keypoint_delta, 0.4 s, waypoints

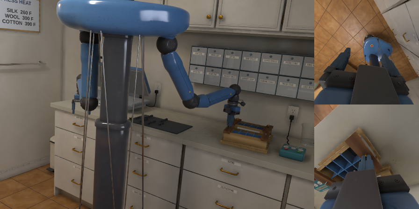R 509 471 1793, 0 100 0, -62 0 79, 3. L -466 499 1887, 0 100 0, 99 0 11, 94. Base. Camera 591, 2 21 98, 100 -9 0

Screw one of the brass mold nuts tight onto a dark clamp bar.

R501500501525501470477501530 L500500500 B500500500
